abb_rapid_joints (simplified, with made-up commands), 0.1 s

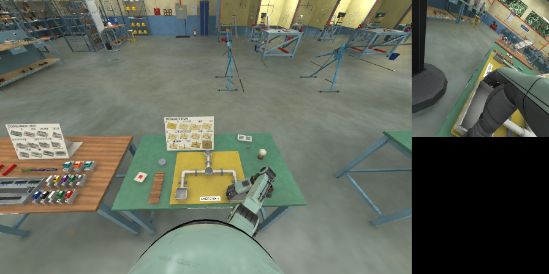R joints 39 28 52 27 -107 -128, 477 -225 25, -5 1 -100, -3 100 1, 115, tips 20 -19 144, 27 132 145, 5 130 147, -16 130 144. Torso joints 842. Base. Head 0 45. Camera 110 0 953, 71 0 -71, 0 -100 0
MoveAbsJ [39.0,28.3,52.1,27.2,-107.1,-128.2], v10, fine, tool0;
g_MoveTo 115.2;
Set_thumb [20.4,-18.8,144.1];
Set_index [27.4,131.6,145.0];
Set_middle [4.7,130.5,147.2];
Set_ring [-15.7,130.0,143.8];
Set_torso [842.2];
Set_base [0.0,0.0,0.0];
Set_head [-0.1,44.9];

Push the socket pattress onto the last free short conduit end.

MoveAbsJ [38.7,29.3,50.3,27.3,-106.1,-128.1], v80, fine, tool0;
Set_thumb [17.2,-8.9,146.2];
Set_index [27.3,121.1,148.2];
Set_middle [4.2,122.8,148.4];
Set_ring [-15.0,124.1,145.4];
Set_base [-0.2,0.0,0.0];
